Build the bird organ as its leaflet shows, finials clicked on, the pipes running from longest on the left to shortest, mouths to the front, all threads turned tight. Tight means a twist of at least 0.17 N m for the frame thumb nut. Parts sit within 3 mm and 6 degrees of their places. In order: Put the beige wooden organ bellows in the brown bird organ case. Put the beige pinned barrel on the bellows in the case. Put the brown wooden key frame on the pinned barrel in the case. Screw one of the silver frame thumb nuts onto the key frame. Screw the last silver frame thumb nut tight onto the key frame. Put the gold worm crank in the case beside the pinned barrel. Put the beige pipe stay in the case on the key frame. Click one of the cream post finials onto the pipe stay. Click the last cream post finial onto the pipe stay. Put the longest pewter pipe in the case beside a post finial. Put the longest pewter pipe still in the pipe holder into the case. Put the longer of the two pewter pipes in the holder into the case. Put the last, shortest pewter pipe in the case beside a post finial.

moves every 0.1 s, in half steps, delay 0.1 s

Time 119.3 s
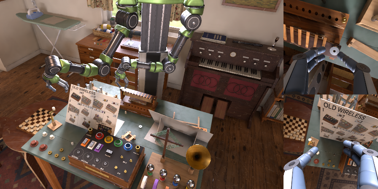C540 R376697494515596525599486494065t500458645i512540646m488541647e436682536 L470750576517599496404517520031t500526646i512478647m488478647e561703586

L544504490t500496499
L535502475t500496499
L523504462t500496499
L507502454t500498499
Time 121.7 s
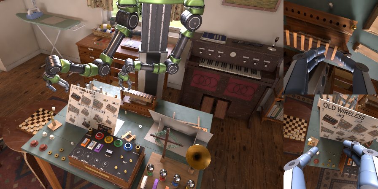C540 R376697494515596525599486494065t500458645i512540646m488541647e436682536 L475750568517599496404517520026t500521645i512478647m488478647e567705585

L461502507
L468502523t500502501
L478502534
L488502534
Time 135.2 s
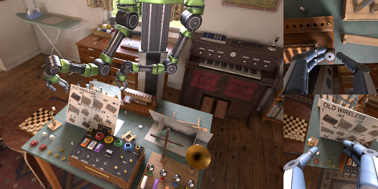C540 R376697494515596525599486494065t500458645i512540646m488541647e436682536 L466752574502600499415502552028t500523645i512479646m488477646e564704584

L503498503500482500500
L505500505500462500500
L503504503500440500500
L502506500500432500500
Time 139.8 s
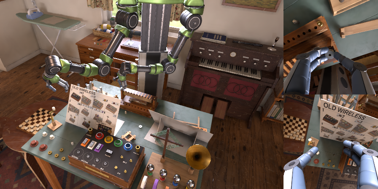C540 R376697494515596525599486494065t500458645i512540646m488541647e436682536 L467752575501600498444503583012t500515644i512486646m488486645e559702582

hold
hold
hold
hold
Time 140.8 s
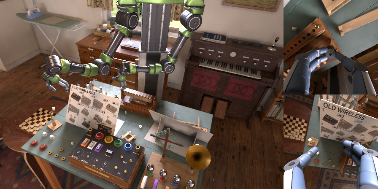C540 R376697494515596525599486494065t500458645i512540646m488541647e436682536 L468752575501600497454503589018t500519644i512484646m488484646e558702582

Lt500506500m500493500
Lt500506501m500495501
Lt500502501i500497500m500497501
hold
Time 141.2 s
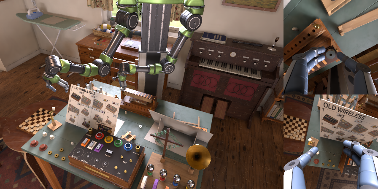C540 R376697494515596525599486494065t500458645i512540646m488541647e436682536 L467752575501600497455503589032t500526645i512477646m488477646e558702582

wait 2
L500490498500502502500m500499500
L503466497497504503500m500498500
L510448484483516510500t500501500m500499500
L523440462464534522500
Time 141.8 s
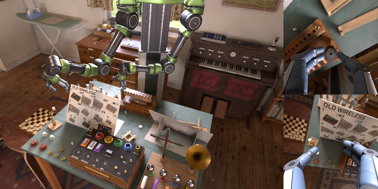C540 R376697494515596525599486494065t500458645i512540646m488541647e436682536 L467750574500600497456503590032t500525645i512476646m488476646e558702582

L537450439446554530500
L548464417435568532500
L556482404430576527500
L557496396429580520500
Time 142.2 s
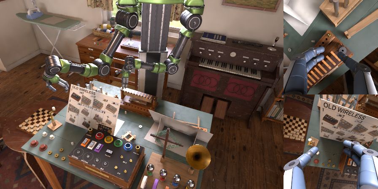C540 R376697494515596525599486494065t500458645i512540646m488541647e436682536 L472741565481594473479523595033t500526645i512476646m488475646e568705584

L556506394431584513500
L554514394433588505500
L554518394437590495500
L554524394439592488500
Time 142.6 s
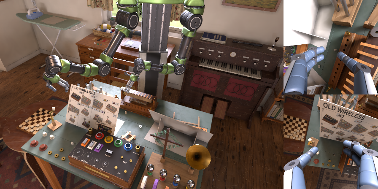C540 R376697494515596525599486494065t500458645i512540646m488541647e436682536 L481740547453576454518559579034t500526645i512476646m488475646e583707587

L552528395443592480500
L551532397449592473500
L547534396453592466500
L545538398458592459500
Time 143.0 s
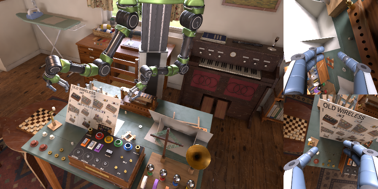C540 R376697494515596525599486494065t500458645i512540646m488541647e436682536 L490743529436566461557575534034t500526645i512476646m488475646e588708589

L542542399462592454500
L541546403467592449500
L539550406472590444500
L536556410477590439500
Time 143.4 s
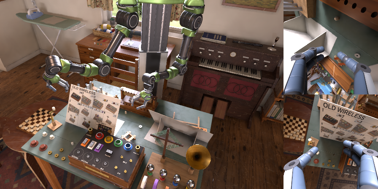C540 R376697494515596525599486494065t500458645i512540646m488541647e436682536 L498750513437575481578560479034t500526645i512476646m488475646e583707584

L530564417483586434500
L524574425488584429500
L516578442492578430500
L509576461495570435500
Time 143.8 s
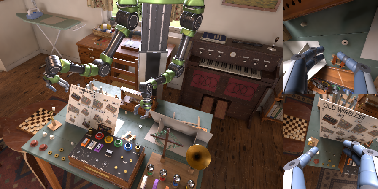C540 R376697494515596525599486494065t500458645i512540646m488541647e436682536 L505761499464593498571527434034t500526645i512476646m488475646e573705573

L503568478497552450500
L500554490499532469500
L499538496499514485500
L498522500
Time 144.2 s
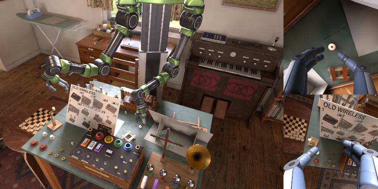C540 R376697494515596525599486494065t500458645i512540646m488541647e436682536 L507773494497600504548505413034t500526645i512476646m488475646e561699564

hold
hold
L500502500500500500500
hold
hold
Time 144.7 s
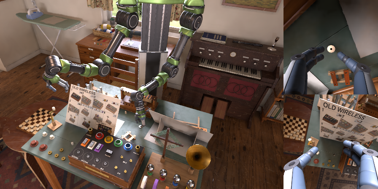C540 R376697494515596525599486494065t500458645i512540646m488541647e436682536 L507775494498600504547505412034t500526645i512476646m488475646e561699564

hold
L502520500
L506536501
L506544501
L504540501
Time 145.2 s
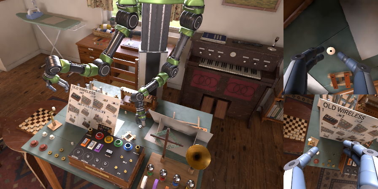C540 R376697494515596525599486494065t500458645i512540646m488541647e436682536 L508778494498600504547505412034t500526645i512476646m488475646e561699563

L502526500
hold
L500506500
hold
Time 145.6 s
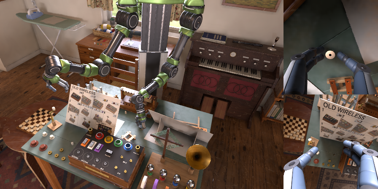C540 R376697494515596525599486494065t500458645i512540646m488541647e436682536 L508782494498600504547505412033t500526645i512476646m488475646e560699563

hold
Lt500496500i500503500m500504500
Lt500495500i500504500
Li500504500m500505500
Lt500495500i500504500m500505500
Lt500495500i500504500m500504500
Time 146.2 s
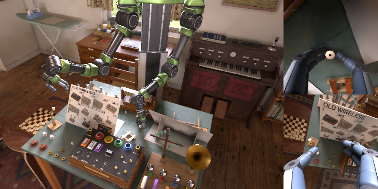C540 R376697494515596525599486494065t500458645i512540646m488541647e436682536 L508782494498600504547504412025t500522645i512479646m488480646e560699563

Lt500495500i500504500m500505500
Lt500495500i500504500m500505500
Lt500501500i500504500m500499500
Lt500501500i500504501m500499500
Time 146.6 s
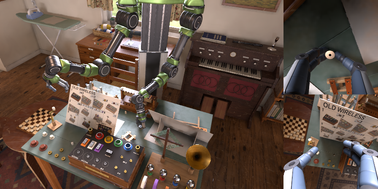C540 R376697494515596525599486494065t500458645i512540646m488541647e436682536 L508782494498600504547504412017t500518646i512484646m488483647e560699563

Lt500498499i500499500m500502499
Lt500492497i500503498m500507498
Lt500486495i500508496m500511496
L499500498t500483493i500512495m500513495
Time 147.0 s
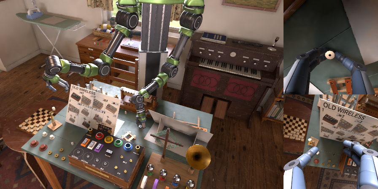C540 R376697494515596525599486494065t500458645i512540646m488541647e436682536 L508782494498600504547505412015t500516645i512485646m488483647e560699563

L499480498t500485494m500513495
L500454500
L504422507500498500500
L510400519500496500500
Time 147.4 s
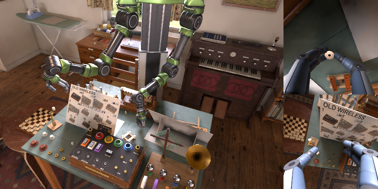C540 R376697494515596525599486494065t500458645i512540646m488541647e436682536 L508778494498600504548504412014t500515644i512485646m488484646e561699563

L520388538500492500500
L530386554500492500500
L540392573500490500500
L547402587500492498500
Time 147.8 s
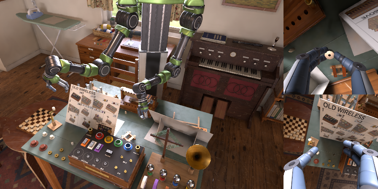C540 R376697494515596525599486494065t500458645i512540646m488541647e436682536 L512758500497600503551504414014t500515644i512485646m488484646e567703570

L555416599500492498500
L559430606502492499500
L564444614502490499500
L565456618502490499500
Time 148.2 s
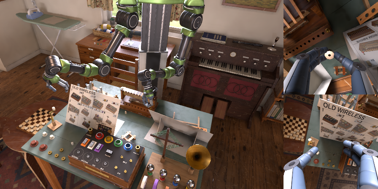C540 R376697494515596525599486494065t500458645i512540646m488541647e436682536 L521744517497600503555504417014t500515644i512485646m488484646e578706580

L566476620502490499500
L565496618502492499500
L555526597500492498500
L541548571500494500500
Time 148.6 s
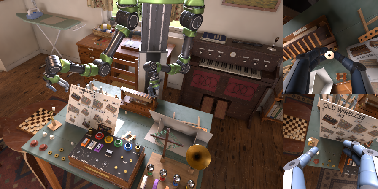C540 R376697494515596525599486494065t500458645i512540646m488541647e436682536 L532739538497600503560504420014t500515644i512485646m488484646e592708591

L521554540
L508546516502498500500
L501530502
L498516500
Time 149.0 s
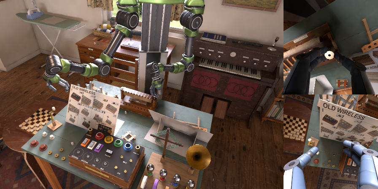C540 R376697494515596525599486494065t500458645i512540646m488541647e436682536 L536747545497600503561504421014t500515644i512485646m488484646e602707596

hold
Lt500487495m500514495
hold
hold
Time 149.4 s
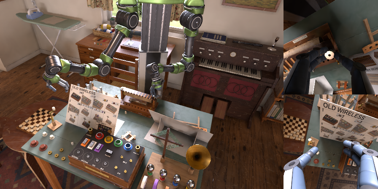C540 R376697494515596525599486494065t500458645i512540646m488541647e436682536 L536748545497600503562504421014t500515644i512485646m488484646e602707596

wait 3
L499504498
L498508500
L498514500
L498518500
L499518498
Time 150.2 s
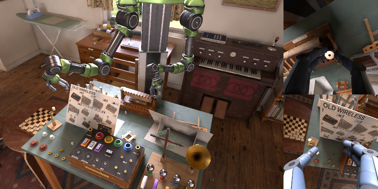C540 R376697494515596525599486494065t500458645i512540646m488541647e436682536 L536749545497600503562504421014t500515644i512485646m488484646e602707596

L499516498
hold
hold
hold
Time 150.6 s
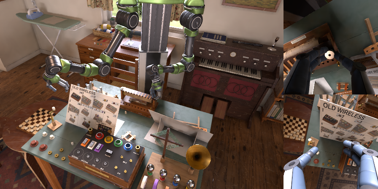C540 R376697494515596525599486494065t500458645i512540646m488541647e436682536 L536751545497600503562504421013t500515645i512485646m488485646e602707597

L498504500500518500500
L499504498500540500500
L497504497500572500500
L497504497500596500500
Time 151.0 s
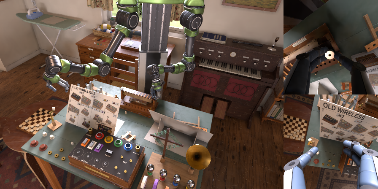C540 R376697494515596525599486494065t500458645i512540646m488541647e436682536 L536751545497600504550505414013t500515645i512485646m488485646e603707597

L496504499500614500500
L496504499498620500500
L496504499498624500500
L496504499498620500500
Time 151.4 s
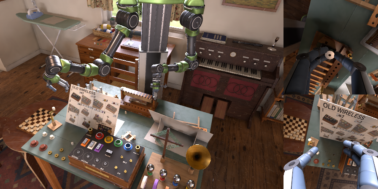C540 R376697494515596525599486494065t500458645i512540646m488541647e436682536 L536751545501600505488505401013t500515645i512486646m488485646e610705602

L496504499500598502500
L496504499500572502500
L496504499500542502500
hold
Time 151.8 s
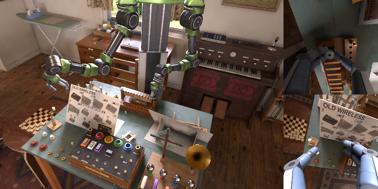C540 R376697494515596525599486494065t500458645i512540646m488541647e436682536 L535751545503600503437505422013t500515645i512486646m488485646e613703607

hold
L499504498
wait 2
L500498500503500497500t500493498i500506498m500506498
L501494502508500494500t500499500i500501500m500501500
